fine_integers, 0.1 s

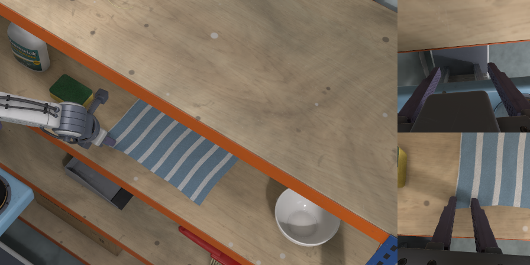R 544 -362 1018, 42 -1 -91, -3 -100 0, 24. L 437 -57 971, 0 0 -100, 0 -100 0, 80. Camera -61 -917 2434, 46 23 -86, 55 -84 7
54434,-36231,101774,30620,-457,6783,2403,43651,-5656,97111,-31408,23,2,8000

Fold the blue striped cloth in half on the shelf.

54429,-36228,101290,30593,-450,6793,2402,43645,-5652,97112,-31409,25,-2,8000
